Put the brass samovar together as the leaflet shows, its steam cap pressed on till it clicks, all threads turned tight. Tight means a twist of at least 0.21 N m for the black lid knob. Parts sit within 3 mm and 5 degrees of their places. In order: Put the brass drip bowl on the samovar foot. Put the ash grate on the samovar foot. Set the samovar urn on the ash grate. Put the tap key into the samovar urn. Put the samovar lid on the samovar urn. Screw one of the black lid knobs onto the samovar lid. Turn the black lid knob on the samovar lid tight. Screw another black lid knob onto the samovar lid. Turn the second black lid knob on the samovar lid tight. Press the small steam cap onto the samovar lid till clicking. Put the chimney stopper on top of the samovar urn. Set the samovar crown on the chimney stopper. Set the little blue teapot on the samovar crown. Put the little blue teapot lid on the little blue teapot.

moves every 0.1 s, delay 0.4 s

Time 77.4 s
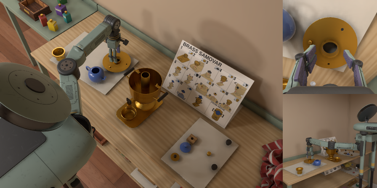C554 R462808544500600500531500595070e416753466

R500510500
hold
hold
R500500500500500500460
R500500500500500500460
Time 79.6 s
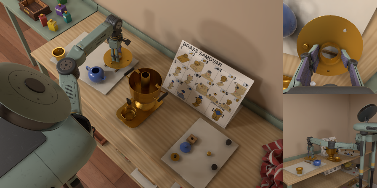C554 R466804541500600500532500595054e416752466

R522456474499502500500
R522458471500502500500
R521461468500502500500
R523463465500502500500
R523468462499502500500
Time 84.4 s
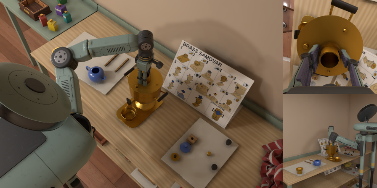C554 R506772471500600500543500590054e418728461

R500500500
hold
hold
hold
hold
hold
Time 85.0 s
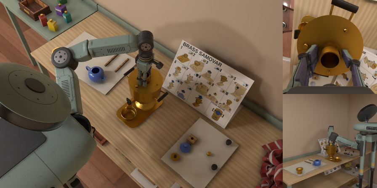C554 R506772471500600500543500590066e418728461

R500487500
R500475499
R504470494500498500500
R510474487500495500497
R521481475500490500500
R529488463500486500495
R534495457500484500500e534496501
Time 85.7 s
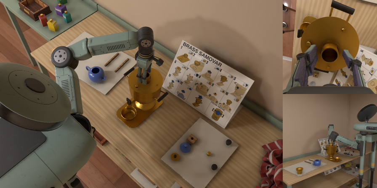C554 R507764470500600500542500591066e420725459

R535500456500483500497e537502503
R535506457499483500500e540508504
R534508457499484500500e539503499
R534511457500484499500e541506498
R534513458500483499496e541508497
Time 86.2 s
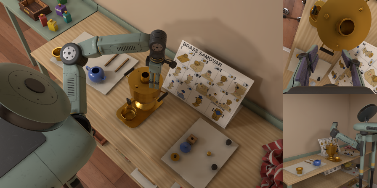C554 R520758455500600500522500598060e431719458

R533516459500483500500e540504494
R532518460499484500497e540504491
R532520459500484499500e539505489
R532522461500483499500e540511489
R532524461500483499500e540510486
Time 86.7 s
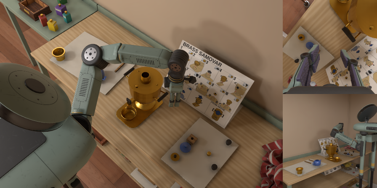C554 R539763432500600500491500600054e453722459

R531526461499484499495
R530527461499484499500
R530527463500483499496e540520482
R530529464500483500500e540525481
R530531464500483500500
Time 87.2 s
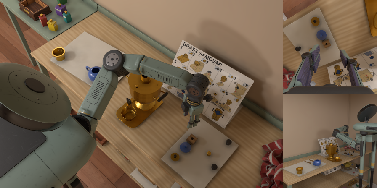C554 R558776409500600500459500591049e479726451

R529532465500484499500
R527533465500484499497
R527535467500483499500
R525534470500484499500
R520531476500487499500
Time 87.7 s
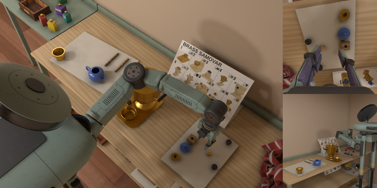C554 R575792390499600500433499574045e500735439

R514523484500491499500
R508513492499495499500
hold
R500500501
R500500501500500499500
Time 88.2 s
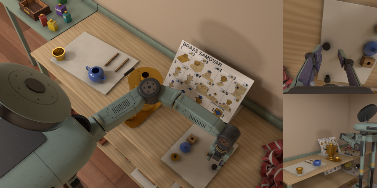C554 R587809376499600500416499555042e512743427

hold
R500501500500500500497
R500509500
R500517500500500500496
R499520500
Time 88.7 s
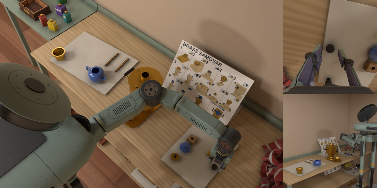C554 R587810376500600500416500554042e513743427

R499517500
R500510500
hold
hold
R500500501500500500462
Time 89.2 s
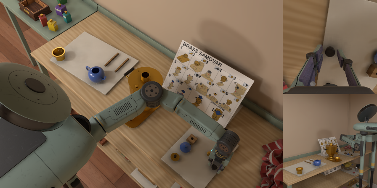C554 R587817376500600500416500554038e513747427

hold
R500500500
hold
hold
hold
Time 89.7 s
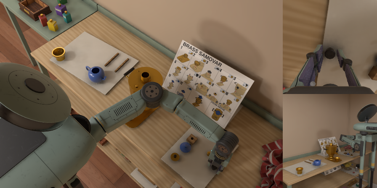C554 R587818376500600500416500554031e513747427

hold
hold
hold
hold
R498486503500497500500
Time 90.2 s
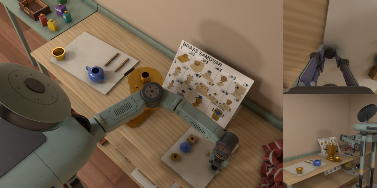C554 R587818376500600500416500554026e513747427

R496471507500494500500
R491460515500490500500
R485458524500486500500
R481458531500485500500
R479461535500485501500
R478464536500485501500
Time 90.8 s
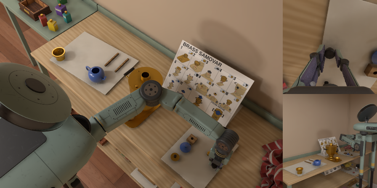C554 R586810378501600500413501549026e510741429

R477466537500484501500e471485523
R475468538500484501500e472496525
R475470539500485501500e471497523
R475470541500485501500e468491520
R474470541500484501500
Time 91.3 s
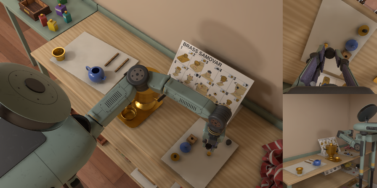C554 R575789395501600500403501522025e495729442

R473472541500484501500
R473474541500485501500
R473475541500485501500
R472475542500484501500
R472476542500484500500
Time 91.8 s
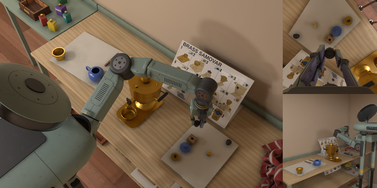C554 R562774413501600500400501497025e480726450

R472477542500485500500
R471479542500485501500e469494505
R471481542500485501500
R470482542500485501500
R469484542501485501500
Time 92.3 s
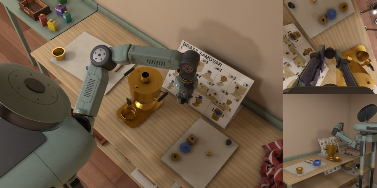C554 R545759437501600500406501466025e457718456

R468486543501485500500
R467489543500485500500
R466492542500485501500
R465497541500485501500e474502501
R463504540501484500500e471506502
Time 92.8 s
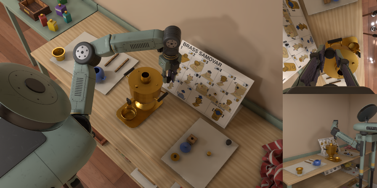C554 R528750459500600500419500441025e440715456

R463514536500484500500
R466526526500485500500
R470536517500486501500
R479535506500488501500
R488528500500491500500
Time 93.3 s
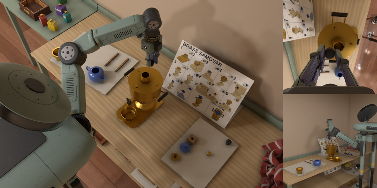C554 R511748478501600500437500422025e428716456

R495516498
R499505498500499500500
hold
R500499500
hold
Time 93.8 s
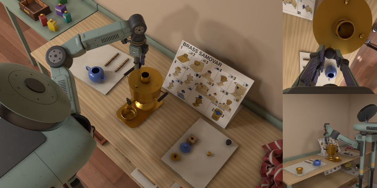C554 R497764485500600500458500409025e413722456

hold
hold
R500500501
hold
hold
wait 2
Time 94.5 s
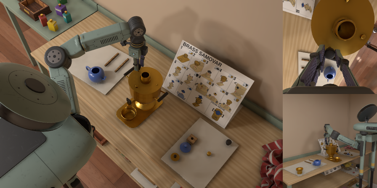C554 R497764485500600500458500409025e413722456

R500502500
R500504499
R500505500
R500505500
R500506500
R500506500
R500505500
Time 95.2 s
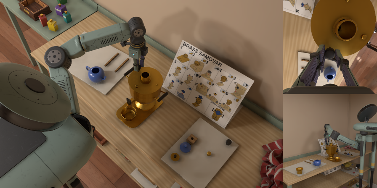C554 R497766485500600500458500409025e413723457

hold
hold
hold
hold
R500500500500522500500
